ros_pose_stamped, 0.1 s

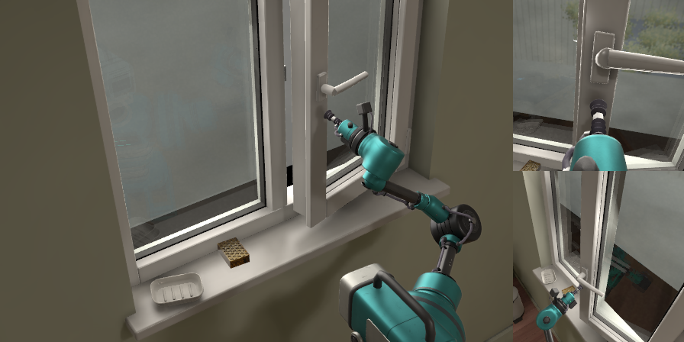R 403 -430 374, 92 -33 21, -38 -86 34, 40. Camera -210 866 1152, 45 -71 -55, -86 -51 -4
pose: {position: {x: 0.4030, y: -0.4303, z: 0.3736}, orientation: {x: 0.630, y: 0.003, z: 0.730, w: 0.263}}
gripper: {position: 0.0400}

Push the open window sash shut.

pose: {position: {x: 0.4292, y: -0.4375, z: 0.3736}, orientation: {x: 0.630, y: 0.001, z: 0.729, w: 0.266}}
